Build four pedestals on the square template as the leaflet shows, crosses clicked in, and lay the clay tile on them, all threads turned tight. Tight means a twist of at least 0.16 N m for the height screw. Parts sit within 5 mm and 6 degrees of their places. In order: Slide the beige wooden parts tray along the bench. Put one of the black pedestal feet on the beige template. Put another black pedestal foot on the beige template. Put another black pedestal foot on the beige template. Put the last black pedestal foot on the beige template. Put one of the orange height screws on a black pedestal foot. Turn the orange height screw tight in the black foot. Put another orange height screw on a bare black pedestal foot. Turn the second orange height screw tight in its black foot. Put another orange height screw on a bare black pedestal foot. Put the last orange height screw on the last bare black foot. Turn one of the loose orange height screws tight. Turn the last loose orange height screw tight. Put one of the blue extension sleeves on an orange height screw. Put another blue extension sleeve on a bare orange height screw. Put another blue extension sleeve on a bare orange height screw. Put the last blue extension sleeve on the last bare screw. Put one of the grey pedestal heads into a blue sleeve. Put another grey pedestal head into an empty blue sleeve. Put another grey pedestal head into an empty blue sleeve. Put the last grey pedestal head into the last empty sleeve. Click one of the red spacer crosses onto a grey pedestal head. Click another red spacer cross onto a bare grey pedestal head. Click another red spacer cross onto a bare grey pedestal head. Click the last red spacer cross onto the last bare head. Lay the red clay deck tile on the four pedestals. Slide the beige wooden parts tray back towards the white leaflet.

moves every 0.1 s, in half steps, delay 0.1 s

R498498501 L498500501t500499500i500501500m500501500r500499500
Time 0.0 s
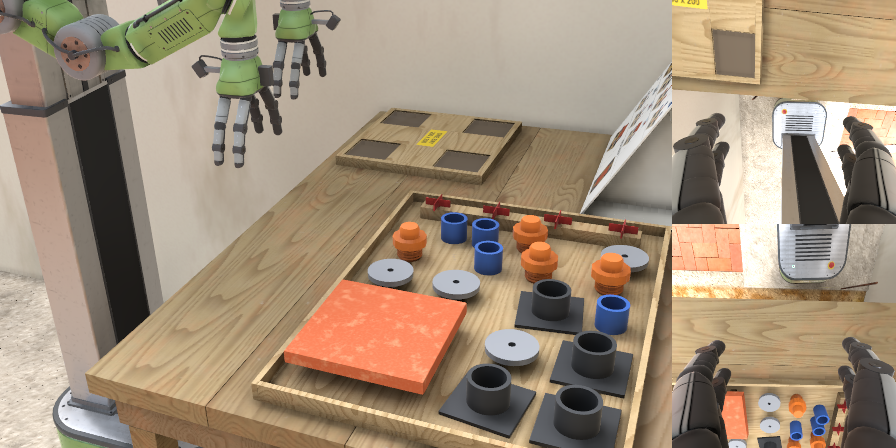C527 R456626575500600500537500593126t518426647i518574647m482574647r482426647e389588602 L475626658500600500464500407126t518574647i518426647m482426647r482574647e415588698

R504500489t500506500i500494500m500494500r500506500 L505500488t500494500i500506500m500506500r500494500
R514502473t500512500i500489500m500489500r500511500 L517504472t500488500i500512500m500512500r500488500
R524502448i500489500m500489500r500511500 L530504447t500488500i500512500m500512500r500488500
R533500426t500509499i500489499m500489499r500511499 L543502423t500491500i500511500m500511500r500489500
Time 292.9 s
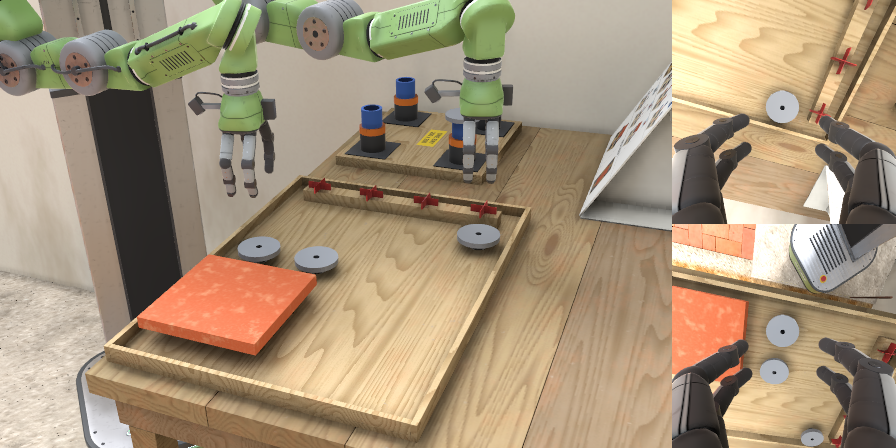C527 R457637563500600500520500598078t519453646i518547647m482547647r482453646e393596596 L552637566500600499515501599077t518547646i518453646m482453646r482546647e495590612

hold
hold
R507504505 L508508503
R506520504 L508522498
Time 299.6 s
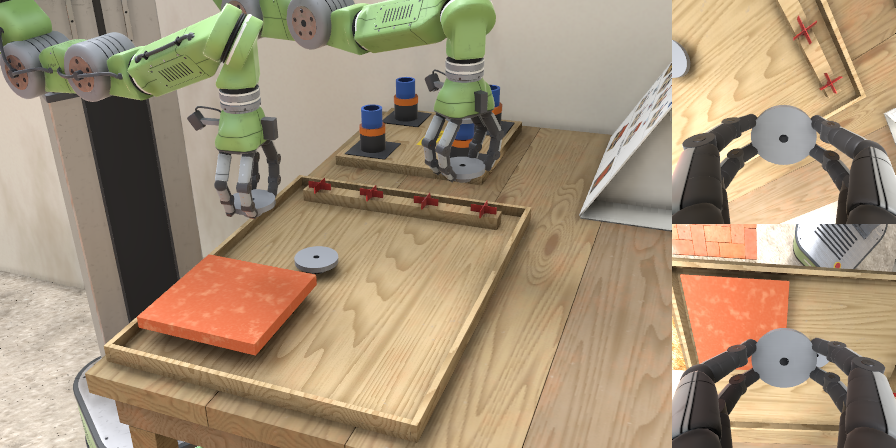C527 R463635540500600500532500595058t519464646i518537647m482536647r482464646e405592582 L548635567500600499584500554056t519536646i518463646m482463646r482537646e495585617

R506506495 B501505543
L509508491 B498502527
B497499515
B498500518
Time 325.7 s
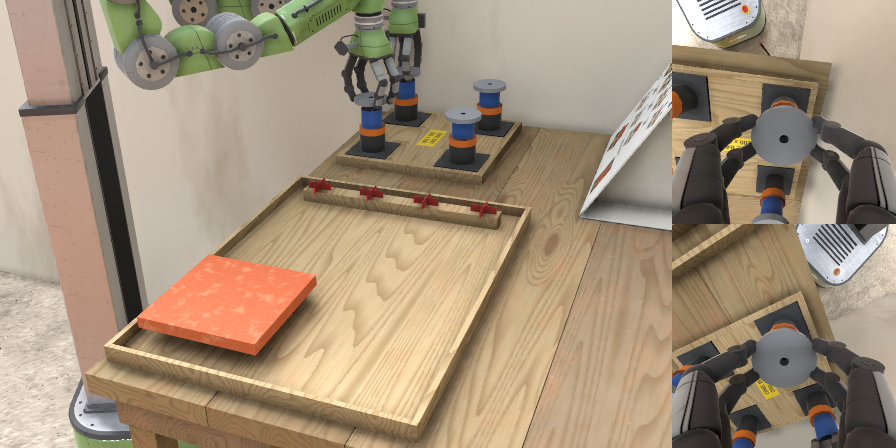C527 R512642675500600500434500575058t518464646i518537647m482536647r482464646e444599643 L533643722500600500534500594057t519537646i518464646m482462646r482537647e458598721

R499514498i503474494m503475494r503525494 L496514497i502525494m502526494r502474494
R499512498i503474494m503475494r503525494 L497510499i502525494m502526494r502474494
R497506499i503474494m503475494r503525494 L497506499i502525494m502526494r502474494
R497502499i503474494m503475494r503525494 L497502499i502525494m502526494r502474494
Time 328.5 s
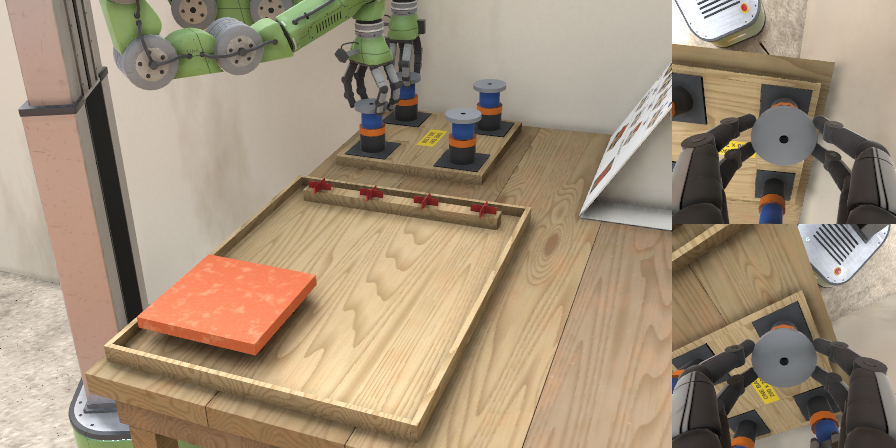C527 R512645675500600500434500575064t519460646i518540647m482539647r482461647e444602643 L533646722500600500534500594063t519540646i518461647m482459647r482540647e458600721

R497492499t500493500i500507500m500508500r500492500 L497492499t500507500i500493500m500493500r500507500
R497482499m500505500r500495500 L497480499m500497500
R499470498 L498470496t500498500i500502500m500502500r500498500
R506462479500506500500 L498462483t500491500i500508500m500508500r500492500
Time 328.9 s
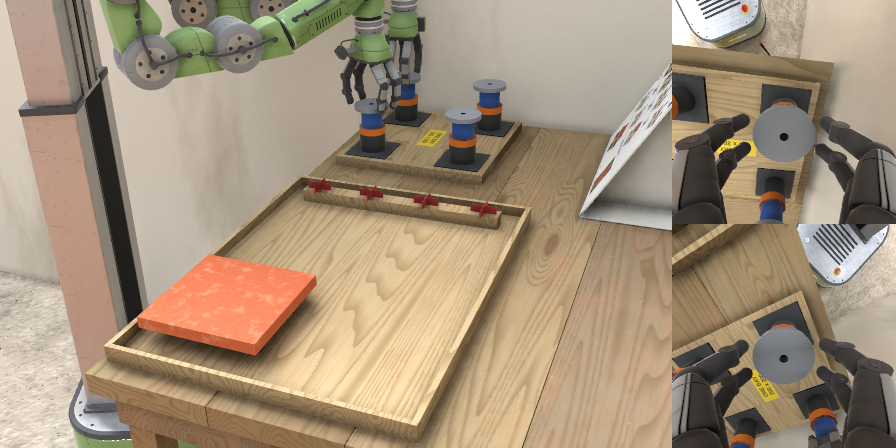C527 R512643676500600500434500575078t519453646i518547647m482547647r482453647e444601643 L533644722500600500534500594077t519547646i518454647m482452647r482547647e458600721

R514462455500512500500 L496462464t500487500i500512500m500512500r500488500
R523474424500518500500 L494472438t500488500i500512500m500512500r500488500
R530490398500524500500 L492488415500502500500t500488500i500512500m500512500r500488500
R530498379500528500500 L487496402t500488500i500512500m500512500r500488500
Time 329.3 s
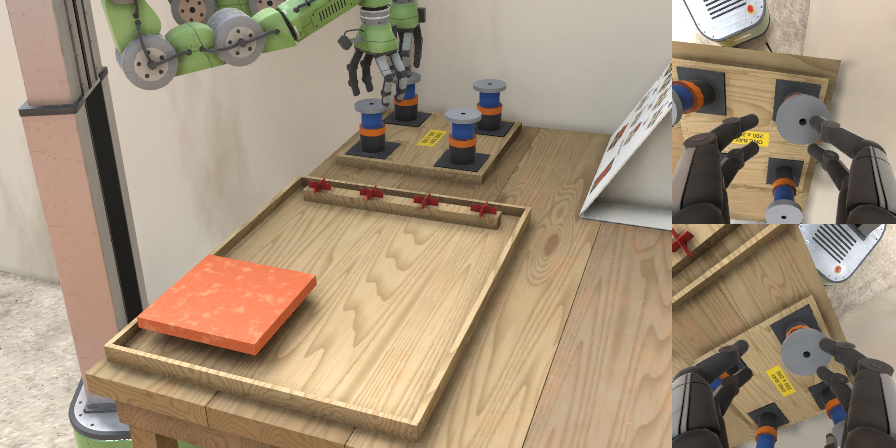C527 R516637665500600500441500581079t519453646i518547647m482547647r482453647e446597640 L533637713500600500534500594053t519534647i518465647m482464647r482535647e458596718

R525498370500530500500 L483498397500502500500t500488500i500512500m500512500r500488500
R517498367500532500500 L476498396500502500500t500488500i500512500m500512500r500488500
R511500368500532500500 L472498398t500495500i500507500m500511500r500493500
R504500367497532499500 L469498400498502501500t500495500i500505500m500505500r500494500
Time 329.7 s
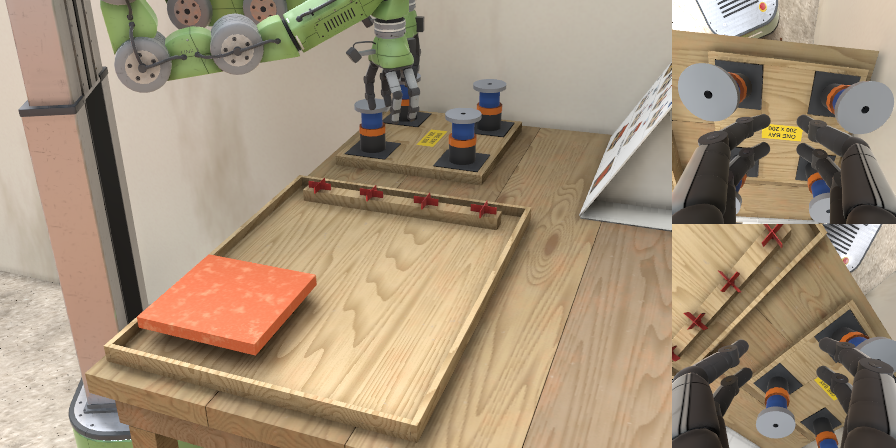C527 R521637638500600501461499592079t519453646i518547647m482547647r482453647e447597629 L529637692500600501535500593025t519520647i518478647m482477647r482522647e457597709

R498498368497530499500 L464498400498504501500t500499500i500501500r500498500
R489498368498530501500 L461498401t500493498i500509497m500507497r500491497
R481498369500532500500 L457498403t500499500i500501500m500501500r500499500
R472500371498532501500 L452498406500502500500t500494498i500509497m500510497r500490497
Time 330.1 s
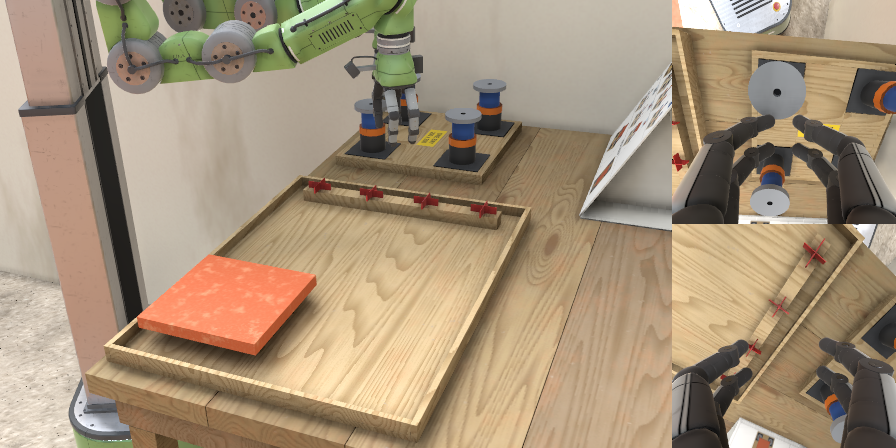C527 R520637610500600501482499598079t519453646i518547647m482547647r482453647e447598618 L522637671500600500537500593015t519515646i518484646m482484646r482516646e454598699

R467498374497532499500 L449500409t500502501i500498501m500499501r500502501
R457498376497532499500 L446498413498502501500
R452498379498532501500 L443498415498502501500
R445498382498530501500 L437498417
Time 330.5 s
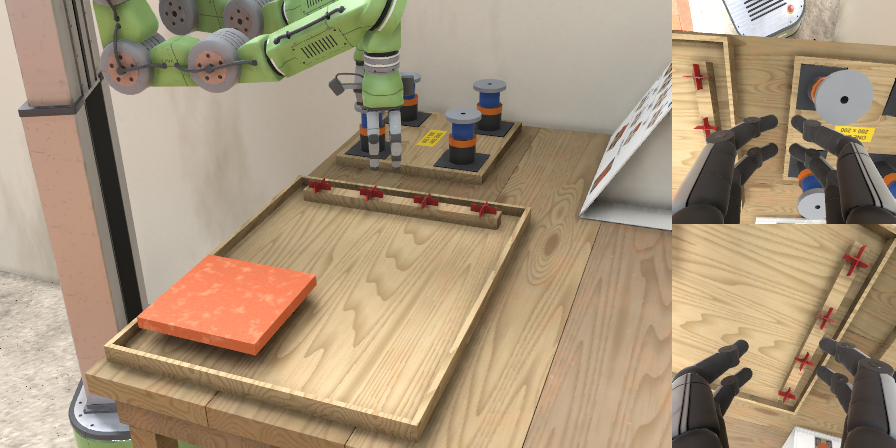C527 R513637583501600501505499600079t519453646i518547647m482547647r482453647e443599608 L512637651500600500538500592015t519515646i518485646m482485646r482515646e450599691

R440498387498530501500 L434500419498502501500
R431498391498532501500 L433498422498504501500
R427498396500532500500 L430498425
R422498405500530500500 L428510431
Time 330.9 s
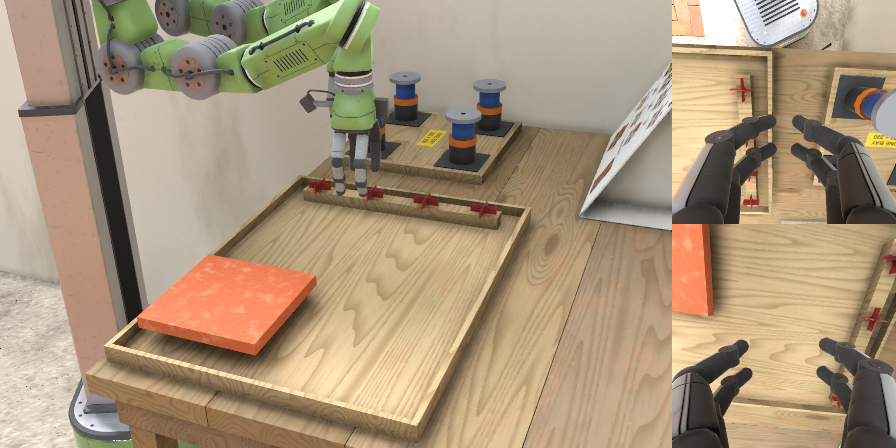C527 R500637559500600501528499596079t519453646i518547647m482547647r482453647e438599599 L498637634500600500540500592016t519516646i518484646m482484646r482516646e444600683

R422498413498528501500 L429528437500502500500
R433498431498524501500 L440548451
R449498449498518501500 L455564467
R470498475498510501500 L473562482
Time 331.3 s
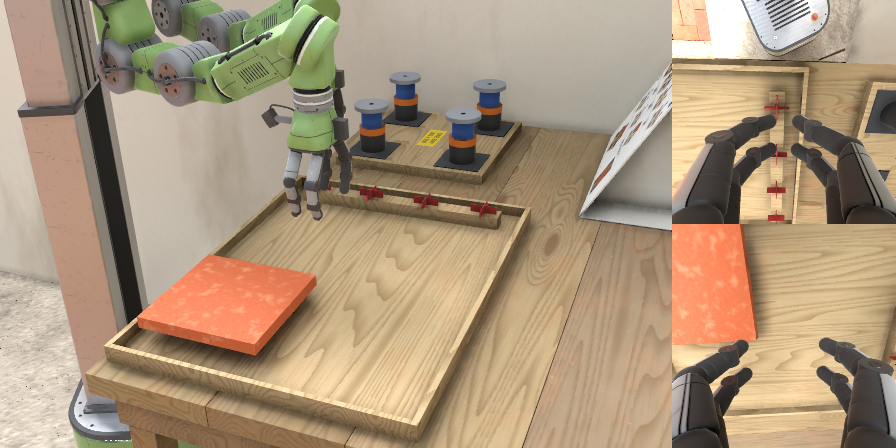C527 R485637542501600501545499589079t519453646i518547647m482547647r482453647e432599592 L485645622500600501541499591016t519516646i518483646m482484646r482516646e437605677

R488498493 L488548495
L498526501
Re497476504 Le494472510
R499498503 Le495468509
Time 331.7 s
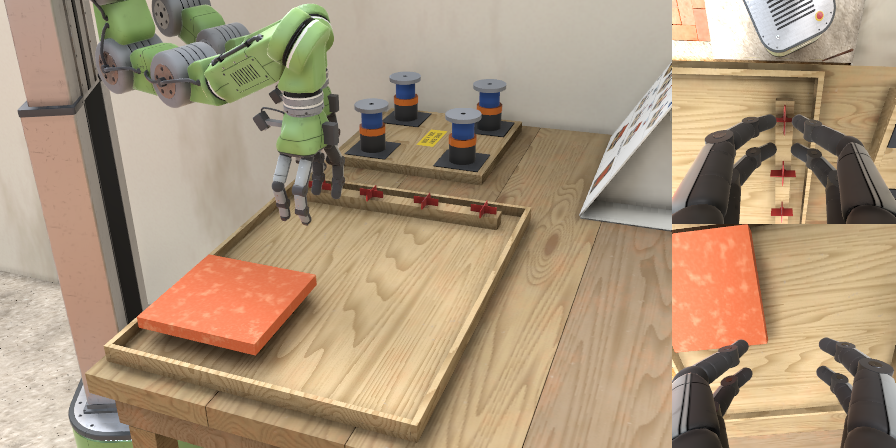C527 R483637539500600500548499588079t519453646i518547647m482547647r482453647e431599591 L483654620500600501541500591016t519516646i518483646m482484646r482516646e435612677

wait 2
Le495466509
Le495466509
Le495466509
Le495466509
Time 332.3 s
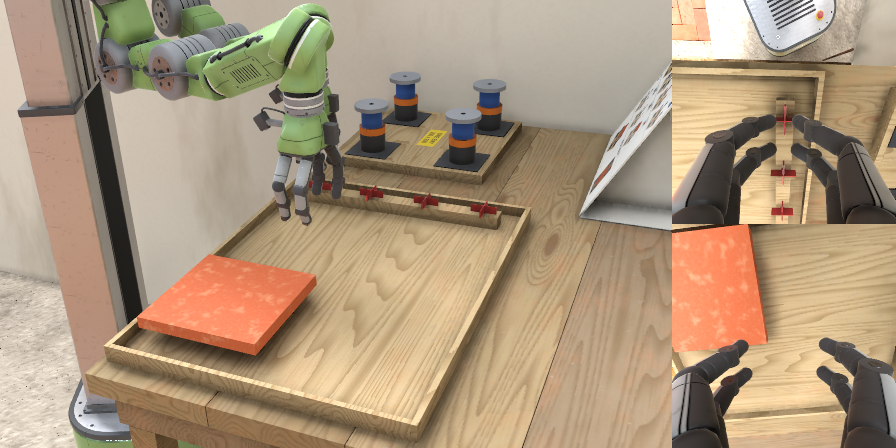C527 R483637539500600500548500588079t519453646i518547647m482547647r482453647e430596592 L483653620500600500541500591016t519516646i518483646m482484646r482516646e435612677

Le495466509
Le495466509
Le495466509
L497500504
R498496505 L498498505
L498498505
hold
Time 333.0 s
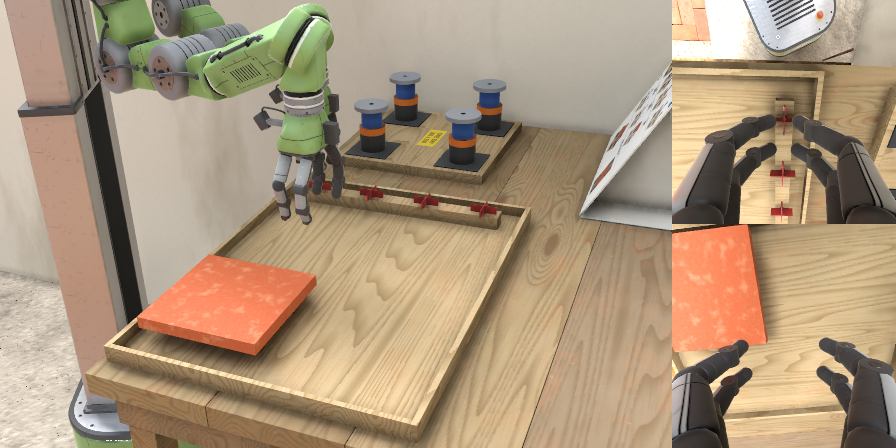C527 R483637540500600500548500588079t519453646i518547647m482547647r482453647e430596592 L483653620500600500541500591016t519516646i518483646m482484646r482516646e435612677

hold
L498518501
L498538501
L499544503
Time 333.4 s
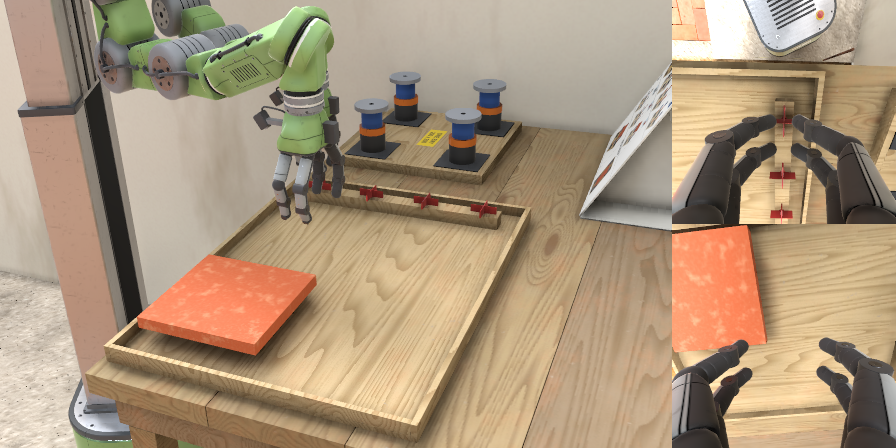C527 R483637540500600500548500588079t519453646i518547647m482547647r482453647e430596592 L483656620500600501541500591016t519516646i518483646m482484646r482516646e435613677

L499538503t500497500i500502500m500502500r500498500
L499532503t500495500i500504500m500504500r500496500
L496526502
Lt500495500i500504500m500504500r500496500
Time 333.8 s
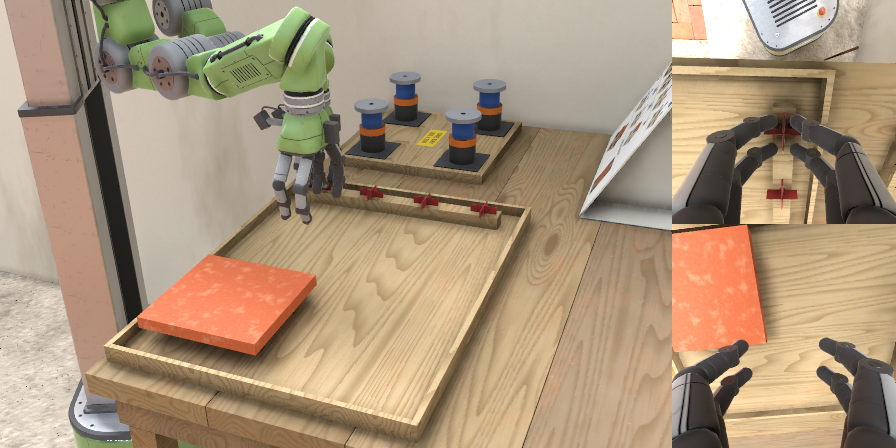C527 R483637540500600500548500588079t519453646i518547647m482547647r482453647e430596592 L483664620500600501541500591011t519513647i518486646m482486646r482514646e435617678

L498502501t500495500i500504500m500504500r500496500
Lt500495500i500504500m500504500r500496500
Lt500495500i500504500m500504500r500495500
Li500504500m500504500r500495500
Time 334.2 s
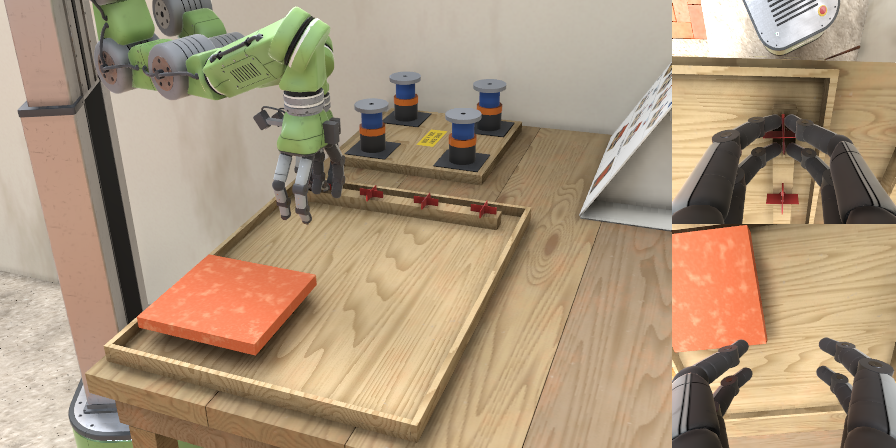C527 R483637540500600500548500588079t519453646i518547647m482547647r482453647e430596592 L483665620500600500541500591001t519507647i518490646m482490646r482510646e434617678

Lt499500500i500499500m500504500r500495500
R498496501 L497496504t500498499i500502499m500501499r500498499
R498480501 L497478504t500494497i500507497m500506497r500494497
R496464502 L499454503t500491495i500513494m500511494r500489494
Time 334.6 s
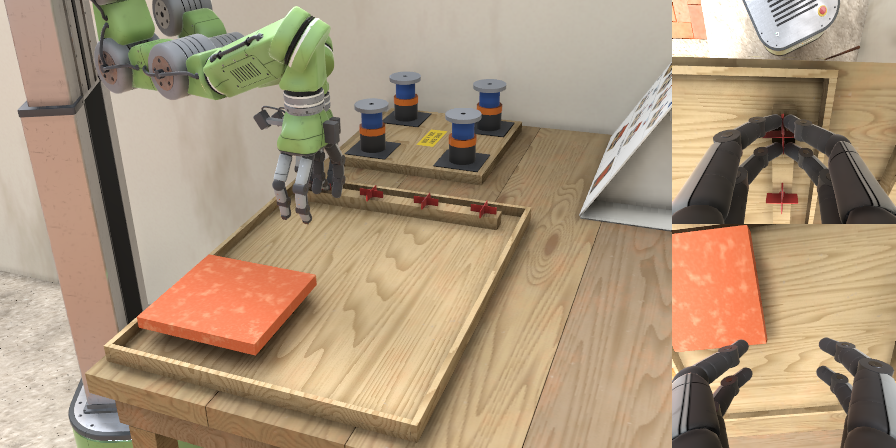C527 R483637540500600500548499588079t519453646i518547647m482547647r482453647e430596592 L483665620500600500541500591000t518506647i518490647m482492647r482508647e434617678

R497468504 L498424501t500491496i500514494m500513494r500488494
R500486504t500504500i500497500m500497500r500503500 L499406503
R516498514t500509500i500492500m500492500r500508500 L512396512500498500500
R537498526t500512500i500488500m500488500r500512500 L528398524500492500500
